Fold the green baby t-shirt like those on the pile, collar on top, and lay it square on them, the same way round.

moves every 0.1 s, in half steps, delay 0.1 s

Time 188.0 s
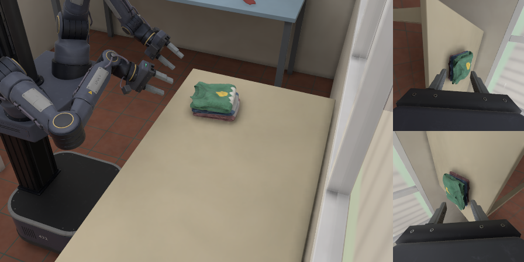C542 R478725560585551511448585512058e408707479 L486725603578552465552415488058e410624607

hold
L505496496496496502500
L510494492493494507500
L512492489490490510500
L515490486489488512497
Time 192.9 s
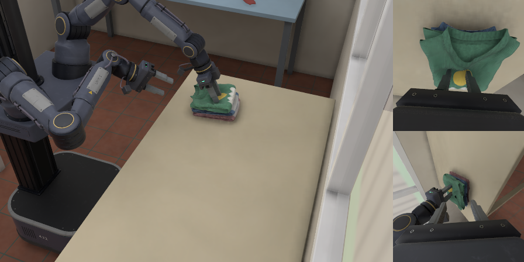C542 R478725560585551511448585512058e408707479 L525742567541591490523500597034e439647599

L499494502
L500488500
L500478500
L500470500
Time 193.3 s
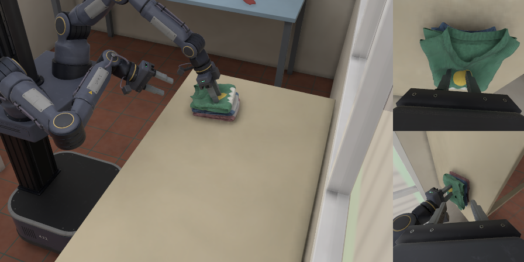C542 R478725560585551511448585512058e408707479 L525741567541591490523500597034e439647599

L499464502
L499460502
L500460500
L500464500
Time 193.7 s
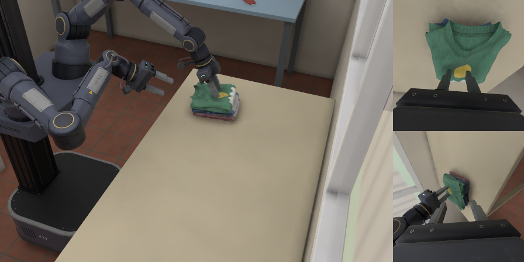C542 R478725560585551511448585512058e408707479 L525734567541591490523500597034e437644601

L500470500
L499478502
hold
L497496500
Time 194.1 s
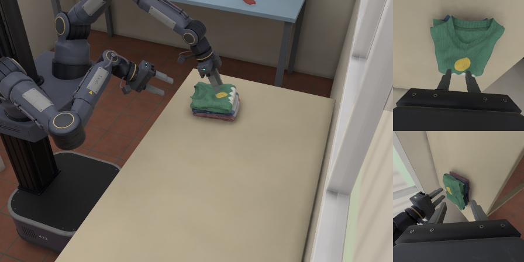C542 R478725560585551511448585512058e408707479 L526728567541591490523500597034e436642602

hold
hold
L504498501500500500504
L510500500500500500510
L514502500
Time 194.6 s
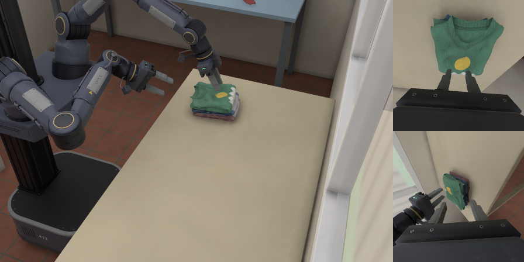C542 R478725560585551511448585512058e408707479 L526728567541591490523500597034e436643602

L519504501500500500517
L523502502
L524504500500500500513
L523504502
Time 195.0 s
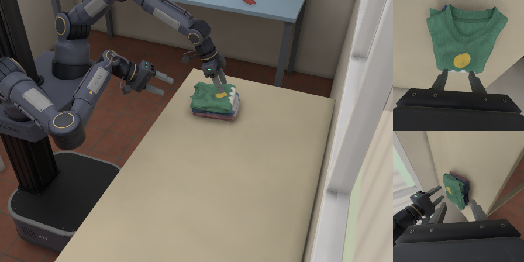C542 R478725560585551511448585512058e408707479 L530729567541591490523500597051e439646601

L523504502500500500506
L520504499
L517504500
L510504500
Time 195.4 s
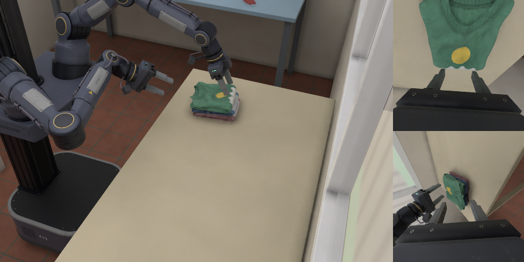C542 R478725560585551511448585512058e408707479 L536730567541591491523500597064e443651601

L507506500
L504508501
L502510501501500498503
L497514500
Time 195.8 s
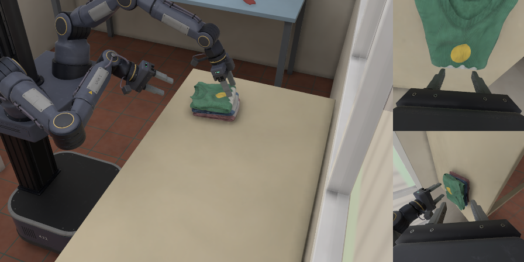C542 R478725560585551511448585512058e408707479 L538732567541591491523500597064e445653600

L496518499
L497518500
L499520502
L499522502
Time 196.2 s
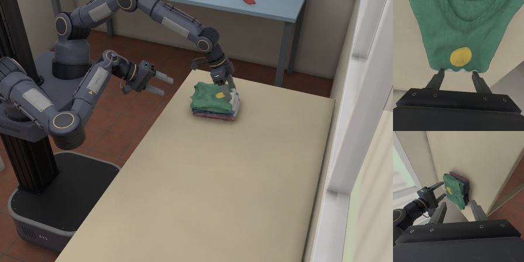C542 R478725560585551511448585512058e408707479 L538735567541591491523499597067e445654600

L497522500498500499497
L497520500498500499496
L497516500500500500508
L497512500
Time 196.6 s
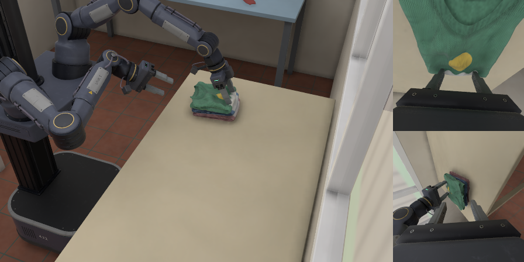C542 R478725560585551511448585512058e408707479 L538740567542590490523500597064e446656599

L499506502500500500503
L499504502
hold
hold
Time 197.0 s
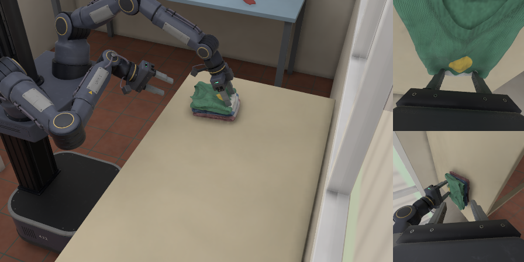C542 R478725560585551511448585512058e408707479 L538742567541591491523500597066e447657599

hold
L497496500
L497490500
L496482502
L496476502
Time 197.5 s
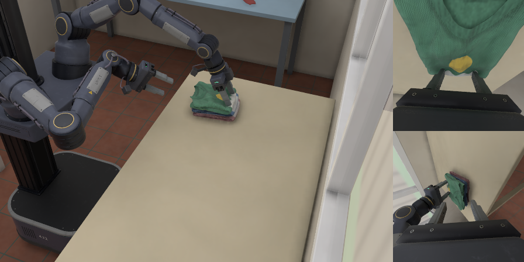C542 R478725560585551511448585512058e408707479 L538741567541591491523500597066e446657599

L496470502
L497468500
L496466502
L496466502
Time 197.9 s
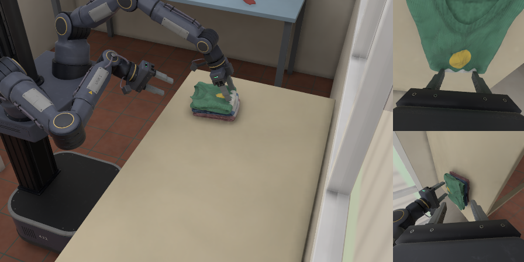C542 R478725560585551511448585512058e408707479 L537736567541591491523500597066e445654600

L494468501
L493470503
L492472504
L489474509
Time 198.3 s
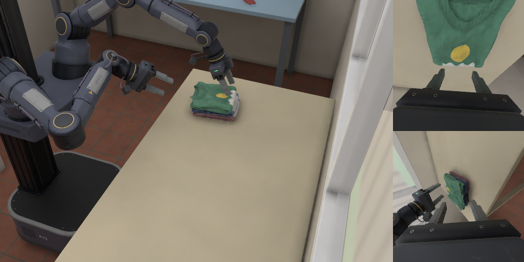C542 R478725560585551511448585512058e408707479 L536729567541591491523500597066e443651601

L481476513
L476474517500500497504
L470474523499500494500
L464474526499500494507
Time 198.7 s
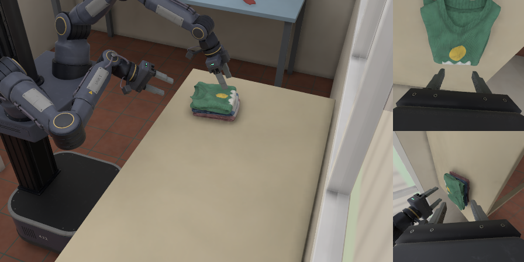C542 R479725560585551511448585512058e408707479 L533724570543590490523500597067e440646603

L462474530498500496500
L459472535498498496500
L455474537499500494500
L452474537499500494506
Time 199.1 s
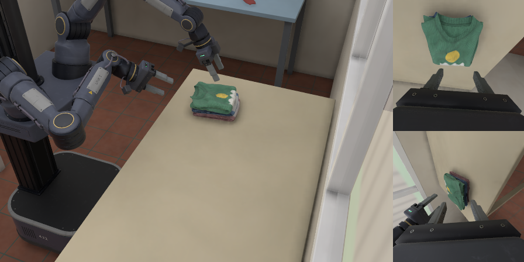C542 R479725560585551511448585512058e408707479 L525719577546588489522500598073e432636609

L451476539499500494500
L451476539499500494503
L451478539499500494500
L451478539499500494503
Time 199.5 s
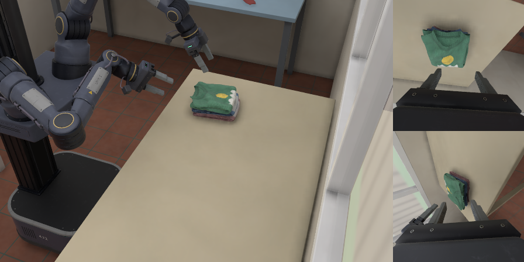C542 R478725560585551511448585512058e408707479 L515714585550586488523500597082e422627616

L454478538499500494500
L456478538501500496500
L460482533501500496500
L461484528499500494504
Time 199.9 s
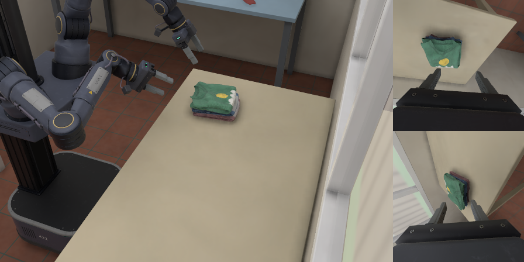C542 R478725560585551511448585512058e408707479 L505710593553584488523500597085e412621624

L464486526
L471488524500500497500
L477490518
L482492512
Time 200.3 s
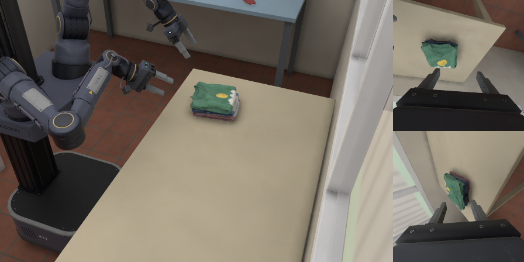C542 R478725560585551511448585512058e408707479 L499708598555582487523500597089e405618630

L490494508
hold
hold
R491490491500500500507 L497496505498500499503
R484482484500500500517 L495492511500500497507
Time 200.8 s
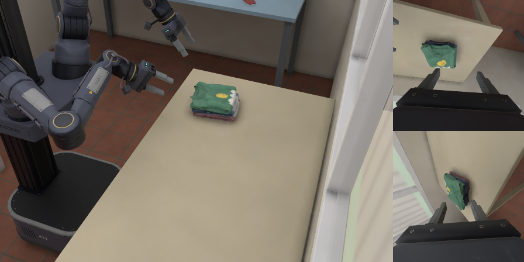C542 R479725560585551511448585512058e408707479 L497707599555582487523500597089e403618633

R474476477e481492479 L494488515
R471472472500500500528e475492473 L493488517500500500506
R469468468e472486473 L493488520
R467466467498500499526 L492486521500498500504
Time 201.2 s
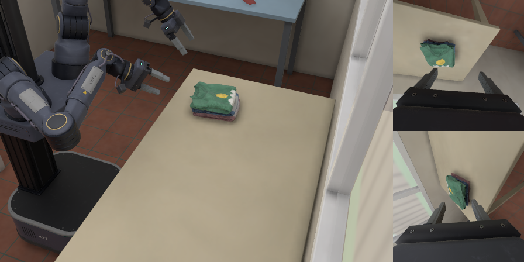C542 R474720556585551511448585512071e404705475 L497705602556582487523500597101e401618636

R465464466 L492484521
R465466466500500500509 L492486521500500500504
R470468469 L492486521
R472472473500500500504e472490478 L493488520
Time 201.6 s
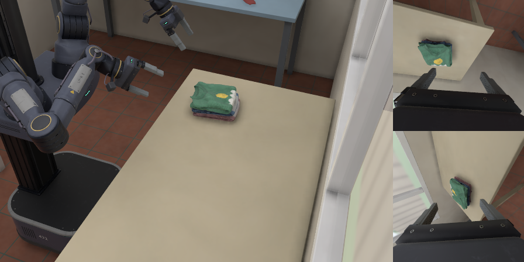C542 R467713548586551511448585511106e397701469 L495702606556582487522500597109e399617640

R478478480 L495490514
R484484484 L496494509
R491490491 L497496505
hold
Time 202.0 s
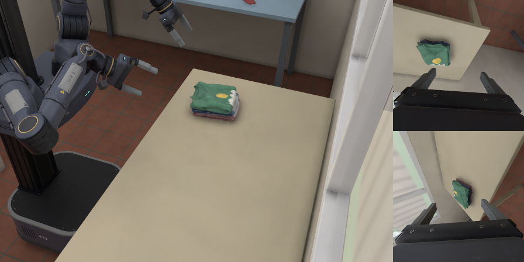C542 R463709544586551511448585511110e392699465 L495701609556582487522500597109e397618644

hold
hold
hold
hold
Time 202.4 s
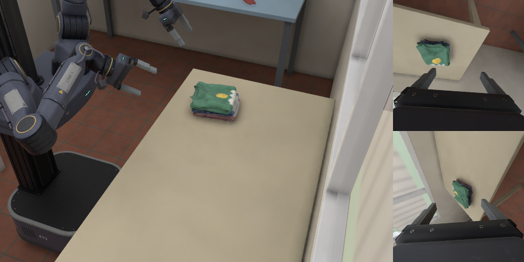C542 R463708543585551511448585511110e391698464 L495701609556582487522500597109e397618644

hold
hold
hold
hold
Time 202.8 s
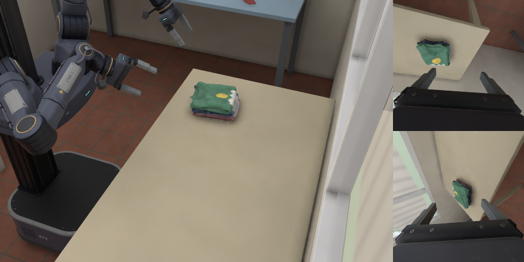C542 R463708543585551511448585511110e391698464 L495701609556582487522500597109e397618644

done
